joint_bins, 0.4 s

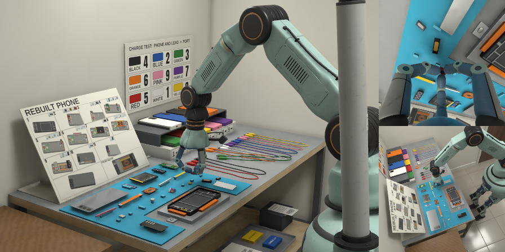R joints 13 39 93 4 42 -106, 512 -122 34, -1 2 -100, 1 100 2, 11, tips 0 -12 132, 12 6 133, -13 6 133. Torso joints 290. Base. Camera -320 1192 614, 53 -81 -26, -84 -55 1

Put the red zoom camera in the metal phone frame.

106 115 155 144 125 138 0 128 128 128 128 128 128 128 128 128 128 128 128 128
